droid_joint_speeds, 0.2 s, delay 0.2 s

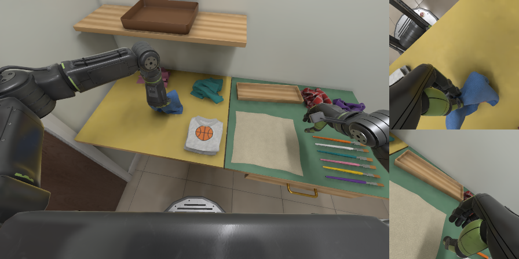R joints -21 63 22 130 38 -70 44, 403 -412 144, 15 -4 -99, 95 -25 16, 27, tips 15 26 124, 21 68 125, 4 68 125, -12 69 122, -28 71 109. L joints 84 33 -90 88 83 -84 -135, 550 151 127, 65 -12 -75, 74 -13 66, 0, tips 17 -39 126, 23 -54 127, 3 -52 126, -13 -47 121, -28 -49 109. Torso joints 370. Base. Head 1 57. Camera 92 -1 585, 54 1 -84, 1 -100 0

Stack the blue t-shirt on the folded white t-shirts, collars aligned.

[0.00, 0.00, 0.00, 0.00, 0.00, 0.00, 0.00, 0.71, 0.000, 0.000, 0.000, 0.000, 0.000, 0.000, 0.000, 0.000, 0.000, 0.000, 0.000, 0.000, 0.000, 0.000, 0.000, -0.13, 0.16, -0.06, 0.32, -0.21, 0.14, 0.20, 0.99, 0.000, 0.000, 0.000, 0.000, 0.000, 0.000, 0.000, 0.000, 0.000, 0.000, 0.000, 0.000, 0.000, 0.000, 0.000, 0.000, 0.000, 0.000, 0.00, 0.00, 0.00]
